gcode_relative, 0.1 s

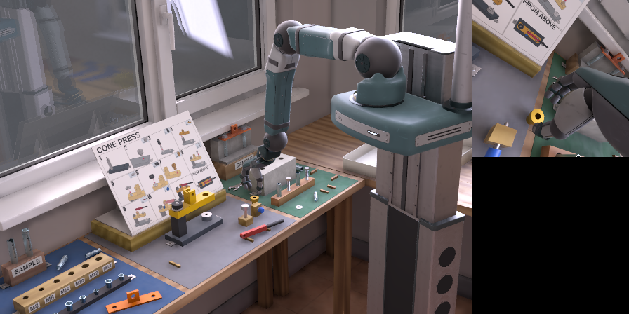R 133 -535 70, 1 0 -100, 10 -100 0, 49, tips 15 15 124, 24 79 125, 6 78 125. Base. Camera 1152 1265 1070, -43 -81 -39, -87 49 -5

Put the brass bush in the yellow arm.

G91 G1 X-0.8 Y-0.3 Z-0.7
